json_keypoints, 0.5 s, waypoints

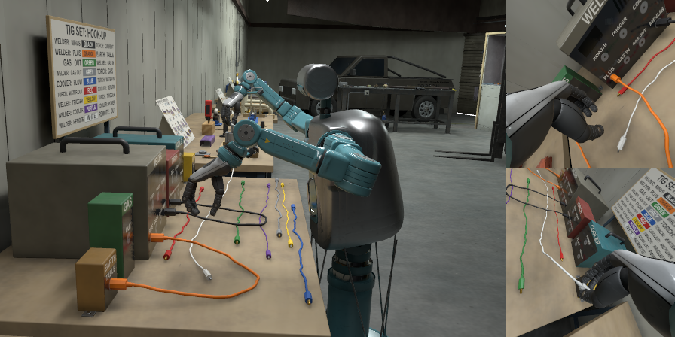R 493 -484 1062, 6 -4 -100, 71 70 1, 8, tips 16 33 124, 25 57 125, 7 57 125. L 478 528 961, 0 12 -99, -100 1 0, 27, tips 15 -26 124, 24 -68 125, 7 -68 125. Base. Camera 330 1707 1324, 2 -98 -21, -100 -3 3
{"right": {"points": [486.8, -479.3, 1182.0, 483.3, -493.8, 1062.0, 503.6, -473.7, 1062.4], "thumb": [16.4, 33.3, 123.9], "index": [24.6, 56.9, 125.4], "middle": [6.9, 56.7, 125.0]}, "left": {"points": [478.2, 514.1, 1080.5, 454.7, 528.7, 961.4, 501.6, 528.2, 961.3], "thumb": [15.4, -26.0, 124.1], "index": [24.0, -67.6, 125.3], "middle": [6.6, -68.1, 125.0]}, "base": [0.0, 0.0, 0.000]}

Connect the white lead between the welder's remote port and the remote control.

{"right": {"points": [486.9, -479.3, 1182.0, 486.4, -490.8, 1062.1, 500.6, -476.7, 1062.4], "thumb": [18.4, 52.3, 116.9], "index": [21.8, 46.8, 121.3], "middle": [5.6, 48.2, 120.7]}, "left": {"points": [462.6, 571.8, 996.2, 439.2, 571.8, 876.2, 482.0, 590.6, 877.0], "index": [24.0, -67.6, 125.2], "middle": [6.6, -68.2, 125.0]}}
